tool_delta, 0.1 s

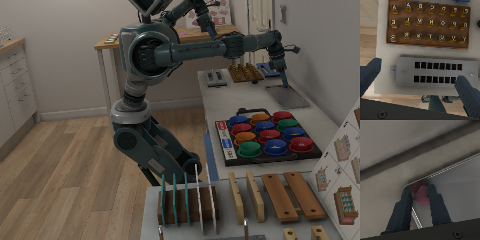R 418 519 1719, 25 97 -3, -17 1 -99, 24. L 140 335 2054, 37 93 -6, -15 -1 -99, 110. Base. Camera 1403, -4 35 94, 100 10 0

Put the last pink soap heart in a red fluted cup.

R505507473500500500497 L500500500 B500500500
